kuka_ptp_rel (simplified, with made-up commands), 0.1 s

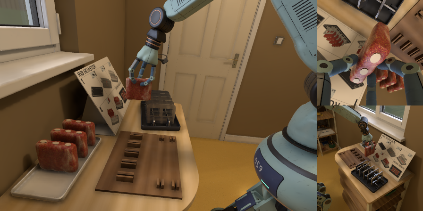R joints 28 27 90 19 43 -136, 534 -246 229, 29 2 -96, -11 99 -1, 33, tips 0 -32 147, 16 13 143, -16 13 144. Torso joints 277. Base. Camera 445 455 435, -1 -92 -40, -99 -4 10

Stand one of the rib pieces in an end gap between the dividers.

PTP_REL {A1 2.59, A2 0.77, A3 -0.84, A4 1.30, A5 1.01, A6 -3.50}
GRIP(18.2)
